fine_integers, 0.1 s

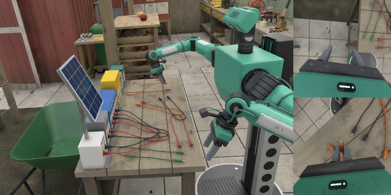R 394 -479 932, -33 25 -91, 61 79 0, 13. L 397 448 1034, 41 -10 -91, -25 -97 0, 66. Base. Camera 661 1137 1610, -8 -90 -44, -99 12 -8
39419,-47891,93189,-8849,-25785,-1901,1329,39665,44798,103397,29919,-3796,6653,6626,0,0,0

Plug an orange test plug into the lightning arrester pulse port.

40537,-48767,93611,-11100,-24996,-2392,24,39670,44822,103385,29908,-3789,6646,6626,0,12,-2
